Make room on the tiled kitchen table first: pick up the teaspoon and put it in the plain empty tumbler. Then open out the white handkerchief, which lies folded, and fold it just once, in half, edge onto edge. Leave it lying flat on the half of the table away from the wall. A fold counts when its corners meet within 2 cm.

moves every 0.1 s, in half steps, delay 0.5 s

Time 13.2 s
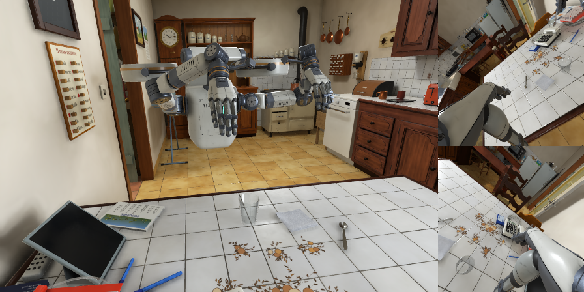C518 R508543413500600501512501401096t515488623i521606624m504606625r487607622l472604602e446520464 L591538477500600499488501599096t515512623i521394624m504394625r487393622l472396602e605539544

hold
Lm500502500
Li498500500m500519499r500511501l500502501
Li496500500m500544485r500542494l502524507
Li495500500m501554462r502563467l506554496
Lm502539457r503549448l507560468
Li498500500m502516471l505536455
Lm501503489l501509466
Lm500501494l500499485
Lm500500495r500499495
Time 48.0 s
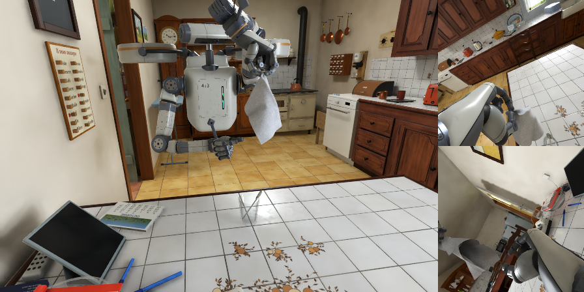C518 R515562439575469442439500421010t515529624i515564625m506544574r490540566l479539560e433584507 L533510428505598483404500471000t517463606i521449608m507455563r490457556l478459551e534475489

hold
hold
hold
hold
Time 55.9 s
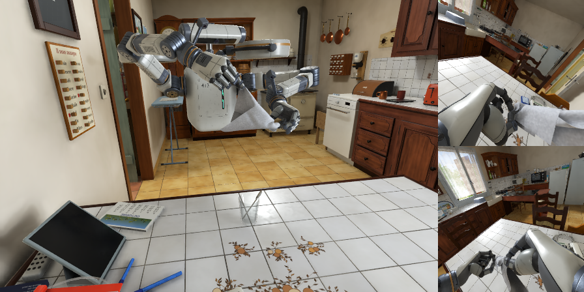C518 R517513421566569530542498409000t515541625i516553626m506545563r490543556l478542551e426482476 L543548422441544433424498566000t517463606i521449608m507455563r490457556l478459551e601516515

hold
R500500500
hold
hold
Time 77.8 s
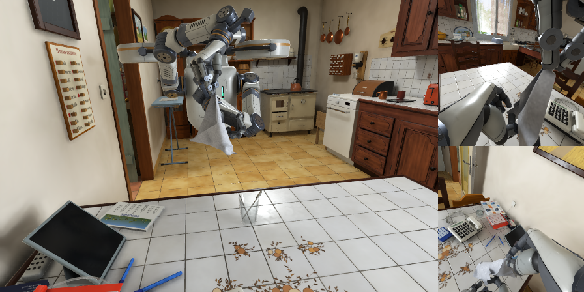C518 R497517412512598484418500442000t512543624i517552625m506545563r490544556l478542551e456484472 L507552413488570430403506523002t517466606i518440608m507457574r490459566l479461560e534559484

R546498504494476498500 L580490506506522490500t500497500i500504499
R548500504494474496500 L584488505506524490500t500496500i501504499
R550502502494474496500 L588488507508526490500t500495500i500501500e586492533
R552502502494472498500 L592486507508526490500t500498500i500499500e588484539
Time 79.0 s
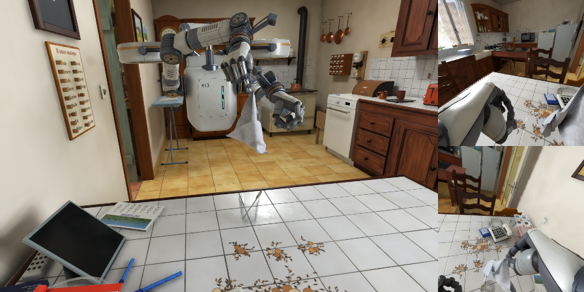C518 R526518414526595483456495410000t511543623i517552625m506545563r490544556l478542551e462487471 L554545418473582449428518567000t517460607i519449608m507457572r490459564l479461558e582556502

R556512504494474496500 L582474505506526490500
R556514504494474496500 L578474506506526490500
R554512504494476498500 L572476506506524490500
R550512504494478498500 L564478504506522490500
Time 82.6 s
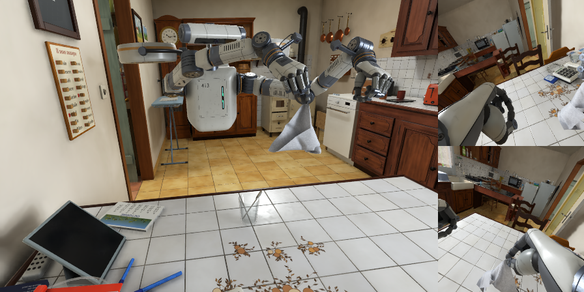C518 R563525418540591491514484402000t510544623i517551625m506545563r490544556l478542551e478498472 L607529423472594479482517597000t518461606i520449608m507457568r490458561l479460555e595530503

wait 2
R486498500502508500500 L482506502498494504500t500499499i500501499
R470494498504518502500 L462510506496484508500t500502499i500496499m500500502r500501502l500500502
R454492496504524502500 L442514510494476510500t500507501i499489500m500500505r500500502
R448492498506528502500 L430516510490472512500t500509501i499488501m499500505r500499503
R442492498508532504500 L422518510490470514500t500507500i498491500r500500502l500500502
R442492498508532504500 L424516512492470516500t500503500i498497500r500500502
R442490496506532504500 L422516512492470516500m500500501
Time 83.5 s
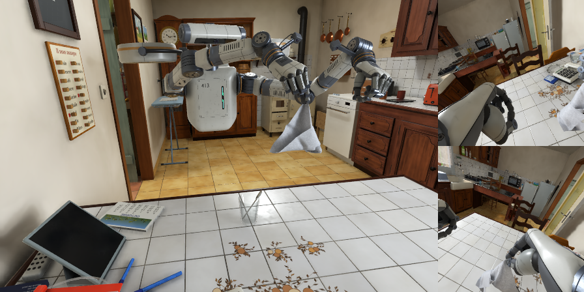C518 R561525417539592490510485402000t510544623i517551625m506545563r490544556l478542551e476497472 L604530423471593477478517596000t518461606i520449608m507457568r490459561l479460555e595534506

R442492496506532504500 L418516511492470514500r500501501l500501501
R442492496508532502500 L416516507492470514500
R442492496508532502500 L412516505490470516500r500501501
R442492496508532504500 L408516503492468516500l501500501
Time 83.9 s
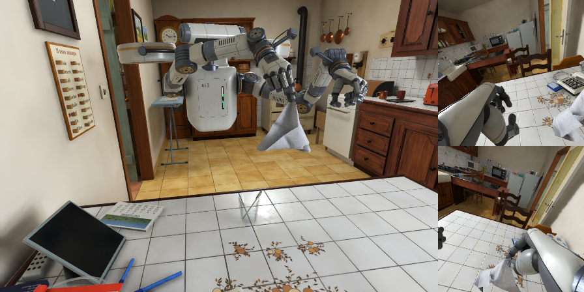C518 R550523417534593486489490401000t510543623i517551625m506545563r490544556l478542551e471492471 L589534425469588465457520588008t518470606i518436608m506457574r490459564l478460558e596545513

R442492496508532504500 L406514501492470514500
R444492496506532504500 L402512497492470514500
R442492496506532504500 L398510493492470514500
R442492494508532504500 L398508491492472512500
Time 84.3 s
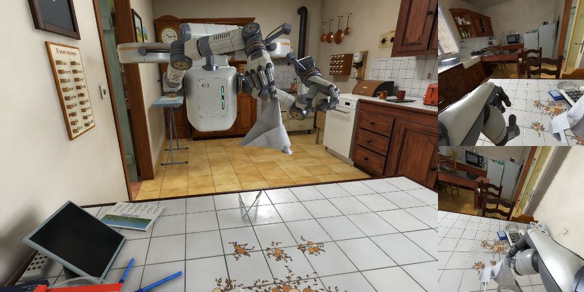C518 R537522416529594483465494406000t510543623i517551625m506545563r490544556l478542551e467489472 L572537426470582452436520574008t518470607i518436608m506457574r490460565l478461559e591552511

R444492494508530504500 L400508491492474512500
R452494498506526504500 L412506491492478510500e378536463
R462494498504522502500 L430504492494482508500e358552487
R466494498504520502500 L436508494496482508500e372538499
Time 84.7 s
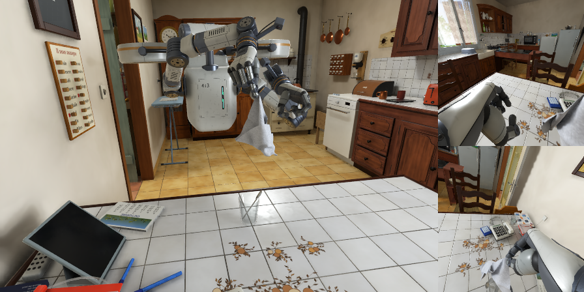C518 R524520415522596482444497417000t510543623i517551625m506545563r490544556l478542551e465487472 L551540426473576440418515556008t518470607i518436608m506457574r490460566l479461560e577558498

R466494496504518502500 L438506494496482508500e404514499
R466496496504518502500 L440504494494484506500e422504498
R476498498502512502500 L460502496496490504500e452500500
Rt506508498i502492497 L484502498498496502500
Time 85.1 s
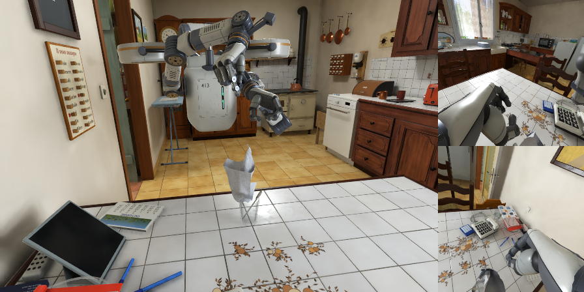C518 R512518414516597482427499431000t510544623i517550625m506545563r490544556l478542551e464486472 L531542423479570432409510539008t518470607i518436608m506457574r490460566l479461560e551564489

Rt505502499i501498499
R502500500500500500500i501499499m500499502r500499502l501499502 L502500500
Rt504502499m500499504r500498503
Rr500498503l501499503
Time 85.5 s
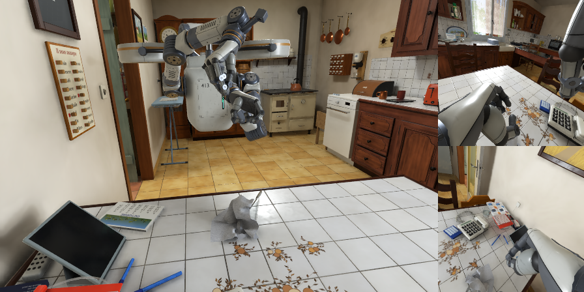C518 R505517413513598483419500442000t510544623i517550625m506545563r490544556l478542551e463486472 L518543422484567427404506527008t518470607i518436608m506457574r490460566l479461560e534566489

Ri500498500m500500503r500499502
Rr500500502 L500500500
Rt503501500i501500500
Rt503492502i499512503m500500501
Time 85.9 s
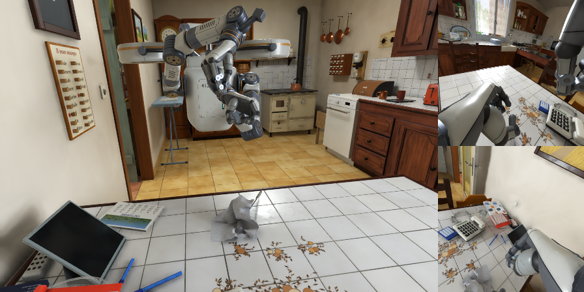C518 R504517413512598483418500442000t511543623i518551625m506544564r490543557l478541552e463486472 L517543422484566427404506526008t518470607i518436608m506457574r490460566l479461560e534566489

Rt500475504i498526504m500499503r500499502l501499501
Rt501454501i497545499m500499505r500499503l500500502
Rt502460499i499541495m500500505r500498503l500500503
Rt503473497m500500502r500499503l500500503
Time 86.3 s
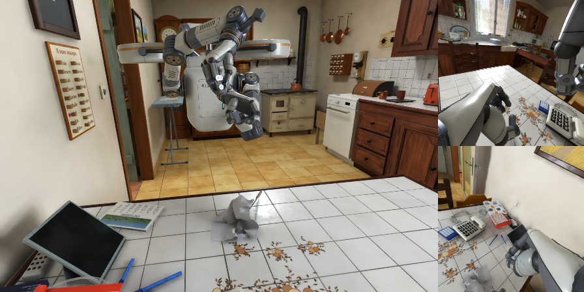C518 R504517413512598483418500442000t511543623i518552626m506544567r490541560l479541554e463486472 L517543422484566427404506526008t518470607i518436608m506457574r490460566l479461560e534566489

Rt501485497m500500502
Ri500503499r500500502
Rr500501501l500499501
R500502500t501500500i499500500 L500502500
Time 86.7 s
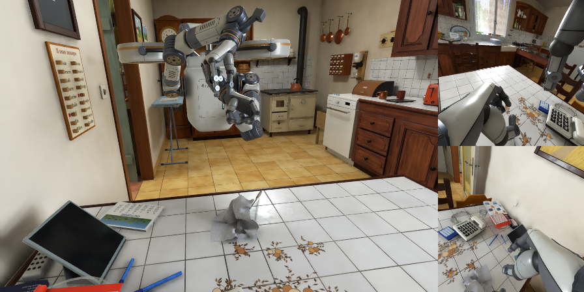C518 R504517413512598483418500442043t513508627i516588628m506543572r490540562l479540556e463486472 L517543422484566427404506526008t518470607i518436608m506457574r490460566l479461560e534566489

R500512500t500501500e500512498 L500512500e500510500
R500526500e502528500 L500526500e500526500
R500538500e502540500 L500538500e500538500
R500548500e498544498 L500548500e500546504
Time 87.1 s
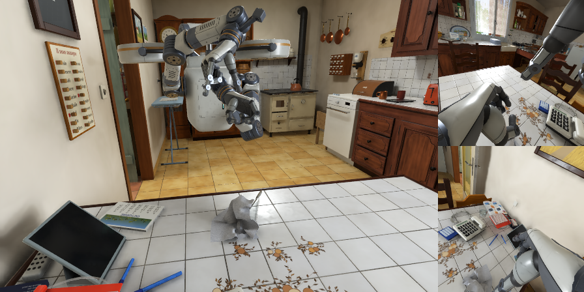C518 R504517413512598483418500442072t515487623i516606624m506543574r491540565l479540558e463486472 L517543422484566427404506526008t518470607i518436608m506457574r490460566l479461560e534566489

R500552500e496544496 L500550500e502548506
R500546500e498542498 L500546500e500542502
R500540500e500540500 L500540500e500540500
R500538500e502540500 L500538500e500538498
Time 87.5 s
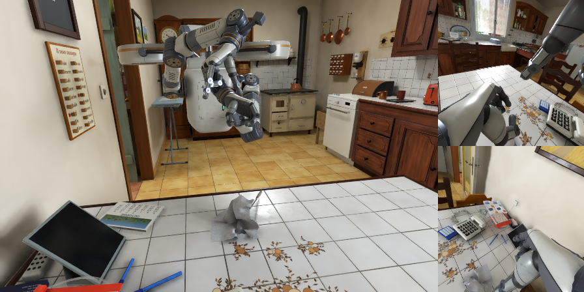C518 R504521413512598483418500442071t515488623i515606624m506543574r491540566l479539559e463491472 L517547422484566427404506526008t518470607i518436608m506457574r490460566l479461560e534571490

R500540500e500540500 L500540500e500540500
R500540500e502540500 L500540500e500540498
R500540500e500540500 L500538500e498540498
R500540502e500542500 L500540500e498540500
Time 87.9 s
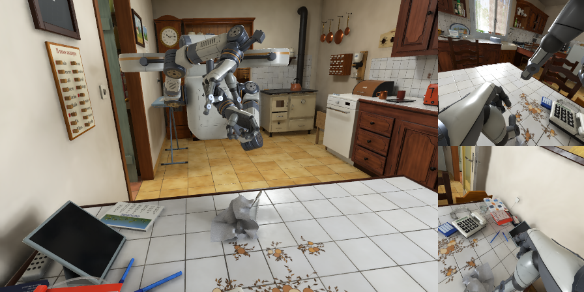C518 R504532413512598483418500442071t515488623i515606624m506543574r491540566l479539559e462501471 L517558422484566427404506526008t518470607i518436608m506457574r490460566l479461560e535581490

R500538500e502540502 L500538500e498538498
R500528500e506536504 L500528500e498532492
R500512500 L500512500
hold
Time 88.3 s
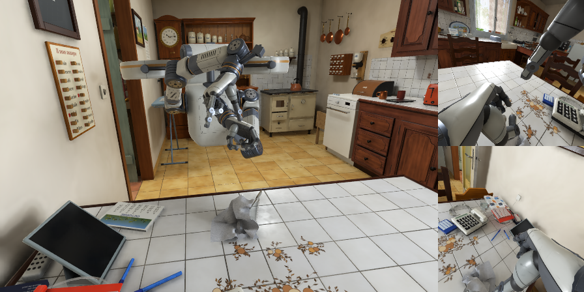C518 R504540413512598483418500442071t515488623i515606624m506543574r491540566l479539559e463509472 L517566422484566427404506526008t518470607i518436608m506457574r490460566l479461560e535590490

hold
hold
hold
hold
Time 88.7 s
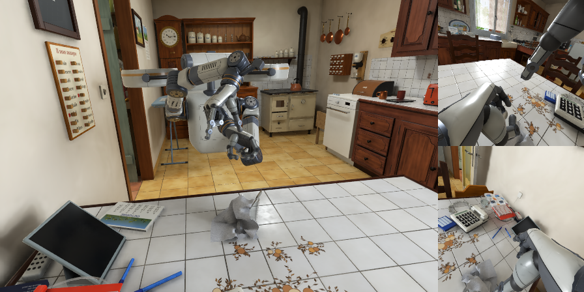C518 R504548413512598483418500442071t515488623i515606624m506543574r491540566l479539559e463517472 L517573422484566427404506526008t518470607i518436608m506457574r490460566l479461560e534597489

hold
hold
hold
hold
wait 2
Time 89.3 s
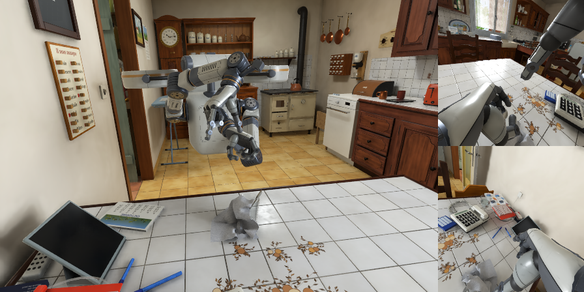C518 R504548413512598483418500442071t515488623i515606624m506543574r491540566l479539559e463516472 L517573422484566427404506526008t518470607i518436608m506457574r490460566l479461560e534597489

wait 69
Rt500504501i500497501 L492514518504506498500t500502500i500498500e490516516
Rt501516501i500488502 L484530538508512494500t500503500i500497500e482532532
Rt500517497 L476544554512516492500e476542548
Rt500514493i500487496 L472554564516520490500e478544558
Rt501512486i500489491 L472558558518524488500e492538554
Rt501511486i501487483 L476558544518526488500
Rt501512490i501489486 L482556526520526488500e522518524
Rt501510495i501490492 L488552512520526486500e536508508
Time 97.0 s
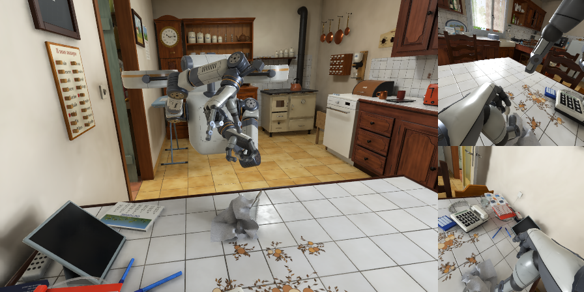C518 R504548413512598483418500442056t515499624i515597626m506543574r491540566l479539559e463517472 L515578427482570431406507532012t518472607i518434608m506457574r490460566l479461560e531603496

Rt500506499i501490499 L494550500520524486500e542500496
Rt500502500i501495500 L494548494520524488500e542496492
Ri501495500 L494548490520526488500e534496496
L496548490520526488500e522500500
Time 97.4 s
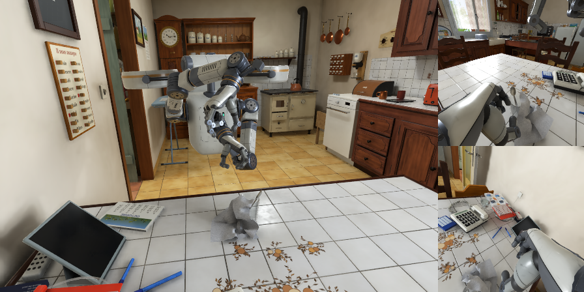C518 R504548413512598483418500442030t516516609i516579612m506543574r491540566l479539559e463517472 L509591439477580444414510550013t518473607i518433608m506457574r490460566l479461560e532609505

Rt501503500 L496548490520526488500e516500502
Rt501504500 L494548490518526488500e514498500
Rt500501499i500497499m500500499 L494546490518524488500
Rt500502500i499500500m500501500 L494546492518524488500
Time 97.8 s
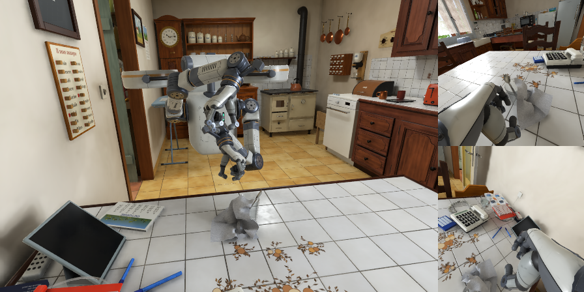C518 R504547413512598483418500442018t517523607i517569608m506543574r491540566l479539559e463516472 L507602440477589461426510567013t518473607i518433608m506457574r490460566l479461560e541609504

Rt500501499i500498499 L494540492516522490500
Rt500501500i500501500m500500501 L496530494512516492500
L498516496506508496500
L500506500
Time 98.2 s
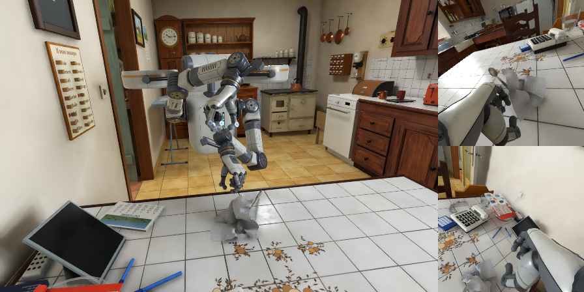C518 R504548413512598483418500442014t517526607i518567608m506543574r491540566l479539559e463516472 L506613438480596479441505581013t518473607i518433608m506457574r490460566l479461560e544609504

hold
hold
hold
hold
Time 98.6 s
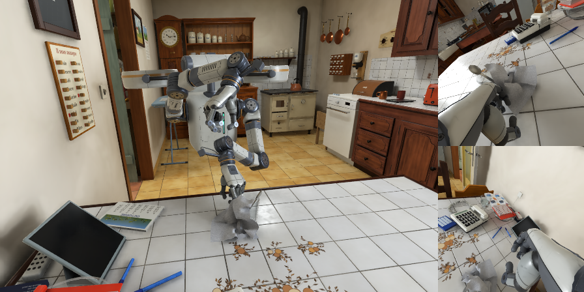C518 R504548413512598483418500442012t517527606i518566607m506544574r491540566l479539559e463516472 L505621437484598492453500588013t518473607i518433608m506457574r490460566l479461560e545608504

hold
R502500500
R504504500502498498500
R510508502504494494500
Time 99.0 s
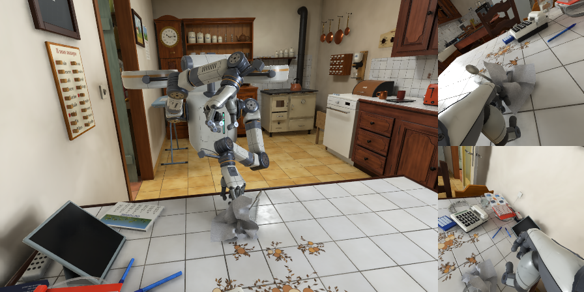C518 R504548413512598483418500442013t517527606i518566607m506543575r491540566l479539559e463516472 L505621437484598492454500589013t518473607i518433608m506457574r490460566l479461560e545608504

R514510502506490492500e492498500
R520512504508486490500e492496500
R526514504510482486500e490496500
R532516506512480482500e488498500
R536516510512478478500e484498498
R540514514514476474500e480498496
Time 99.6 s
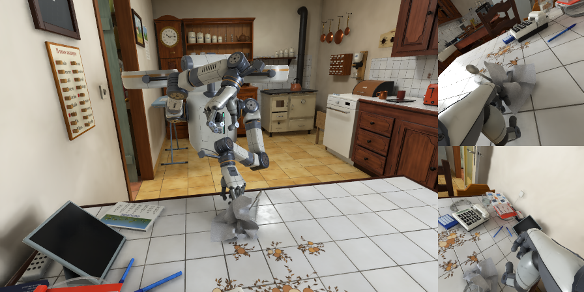C518 R506549414516598486420504440013t517527606i518566607m506543575r491540566l479539559e462517472 L505621437484598492454500589013t518473607i518433608m506457574r490460566l479461560e545608504

R546512518514476470500e480498498
R550508522516476466500e478498498
R552502524516474462500e476496498
R554494526514476458500e474496498
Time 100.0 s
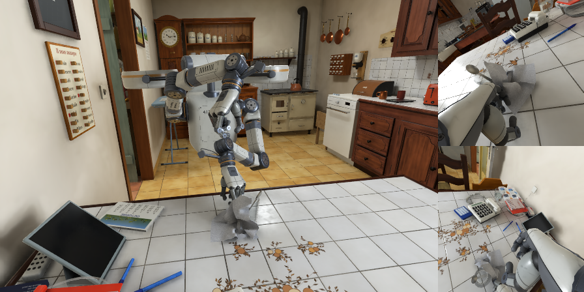C518 R513552415528596496430517431013t517527606i518566607m506543575r491540566l479539559e460516471 L505621437484598492454500589013t518473607i518433608m506457574r490460566l479461560e545608504

R556484528514478454500e474498498
R554472528514480450500e472498498 L500500500
R552460524514484444500e468498498
R546450518514490440500e468500498
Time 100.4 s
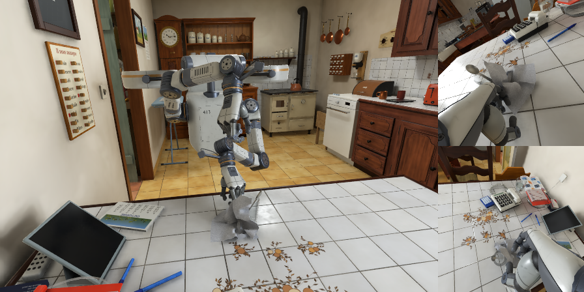C518 R524554420549586513451540423013t517527606i518566607m506543575r491540566l479539559e456515471 L505621437484598492454500589013t518473607i518433608m506457574r490460566l479461560e545608504

R538436508514496438500e466500500
R526426496512504438500e466500502
R514420484512512436500e464500502
R500418468512520436500e464500502
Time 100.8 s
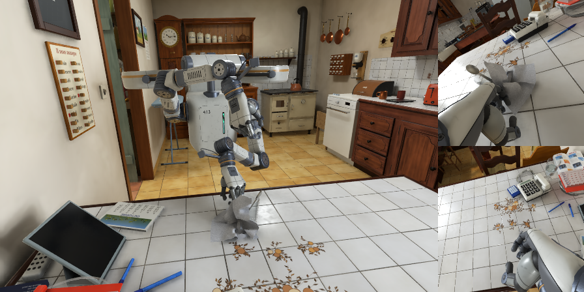C518 R537548427572562531482560422013t517527606i518566607m506543575r491540566l479539559e450515471 L505621437484598492454500589013t518473607i518433608m506457574r490460566l479461560e545608504

R482420450514528438500e464500502
R464428436516536442500e464502504
R444438422518544448500e464504504
R425454410520550452500e464504506
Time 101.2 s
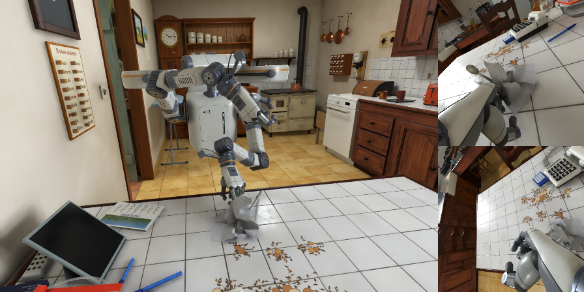C518 R545532428592520535513568428013t517527606i518566607m506543575r491540566l479539559e443515471 L505621437484598492454500589013t518473607i518433608m506457574r490460566l479461560e545608504

R407476405522556458500
R393500403528562466500
R393518413534562470500e474502506
R430524434540552470500e496502500
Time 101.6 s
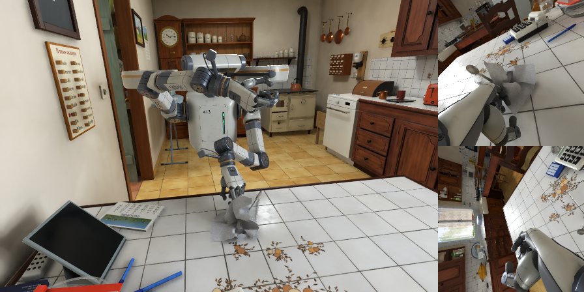C518 R540514415596474512526567430013t517527606i518566607m506543575r491540566l479539559e435515472 L505621437484598492454500589013t518473607i518433608m506457574r490460566l479461560e545608504

R484528458546540468500e530498492
R530524482550530466500e554494490
R552532498552524466500e564496490
R564544512556520468500e568502490
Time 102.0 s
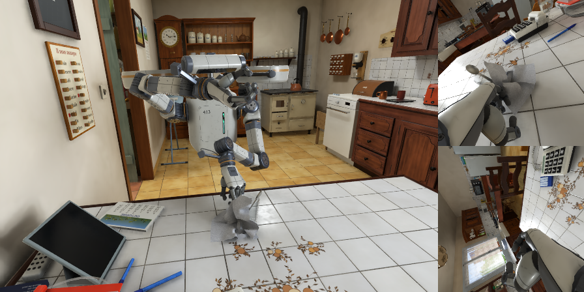C518 R518509392579450465517573433013t517527606i518566607m506543575r491540566l479539559e428516473 L505621437484598492454500589013t518473607i518433608m506457574r490460566l479461560e545608504

R580552522558516464500e576508490
R600556529560510456500
R582572519570516446500
R512606490588536435500
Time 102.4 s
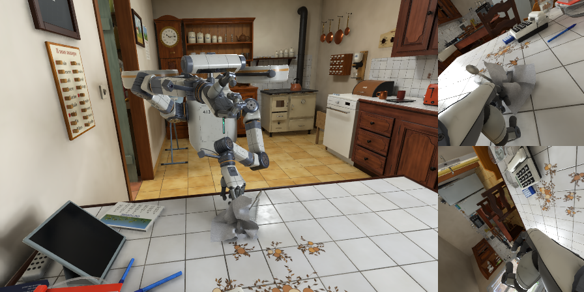C518 R515516383553454429520588457013t517527606i518566607m506543575r491540566l479539559e438515471 L505621437484598492454500589013t518473607i518433608m506457574r490460566l479461560e545608504

R436634466600554435500
R398644469598560441500
R398640487594558449500
R410628503586556455500
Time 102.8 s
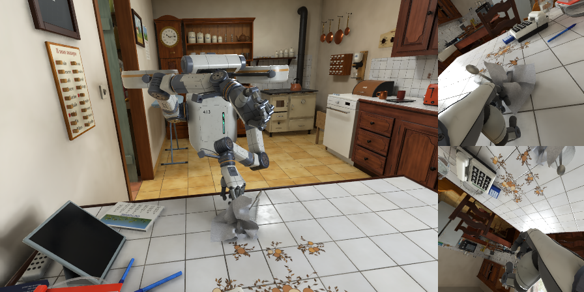C518 R533528387533478408544590495013t517527606i518566607m506543575r491540566l479539559e454520468 L505621437484598492454500589013t518473607i518433608m506457574r490460566l479461560e545608504

R424612514578550462500
R432598522572546466500
R444582526564540472500
R454564528554534476500
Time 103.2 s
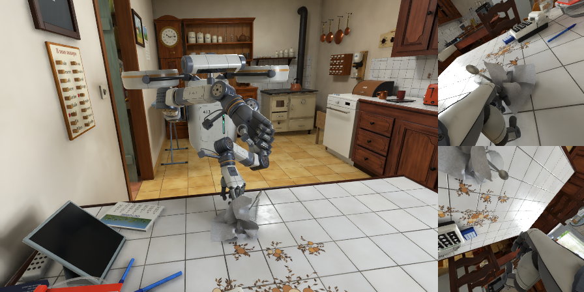C518 R518560383498542409583551522013t517527606i518566607m506543575r491540566l479539559e450533462 L505621437484598492454500589013t518473607i518433608m506457574r490460566l479461560e545608504

R464552526546530480500
R472538520536524484500
R478530516528518488500e490512500
R484520512520512492500
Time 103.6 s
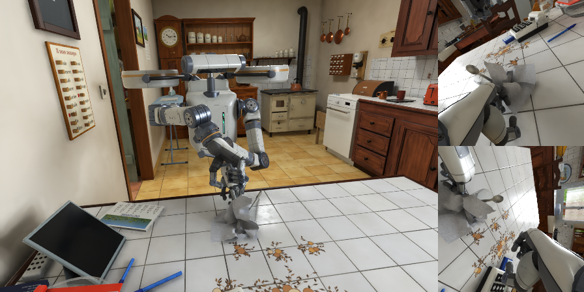C518 R502585388490586450599516507013t517527606i518566607m506543575r491540566l479539559e444544460 L505621437484598492454500589013t518473607i518433608m506457574r490460566l479461560e545608504

R492508506512506496500
R496504504
hold
hold
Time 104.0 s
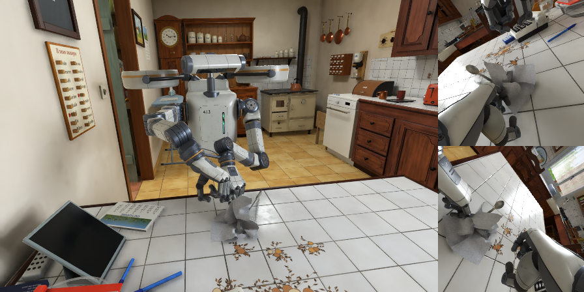C518 R495596394496598482599502489013t517527606i518566607m506543575r491540566l479539559e440550460 L505621437484598492454500589013t518473607i518433608m506457574r490460566l479461560e545608504

R500500498
R500502498
R500518500 L500504498498500498500
R500540500 L502508494
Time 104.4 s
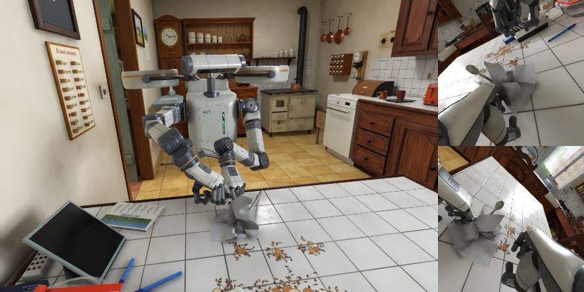C518 R493598396498599490599500485013t517527606i518566607m506543575r491540566l479539559e440550460 L505621437484598492454500589013t518473607i518433608m506457574r490460566l479461560e545608504

R500560500 L502512494498500498500
R500574502 L502512492496500498500
R500580502 L502514494494500498500
R502580500498500500500 L502514494
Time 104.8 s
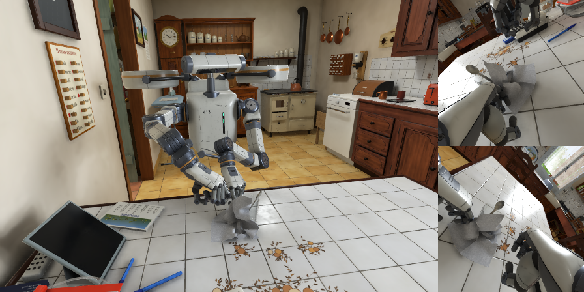C518 R493598396498599490599500485013t517527606i518566607m506543575r491540566l479539559e440551460 L505621437484598492454500589013t518473607i518433608m506457574r490460566l479461560e545608504

R502564500 L502514496498500498500
R500546500 L500514498
R500530500 L500514500
R500522500 L500512500
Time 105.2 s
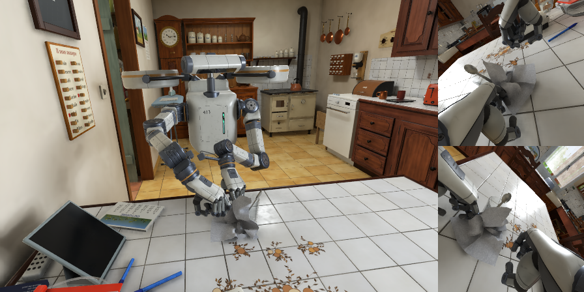C518 R493612396498599490599500485013t517527606i518566607m506543575r491540566l479539559e441559461 L506623435486598489454503589013t518473607i518433608m506457574r490460566l479461560e546609505

R500514500 L500510500
R500510500 L500510500
hold
R500502498
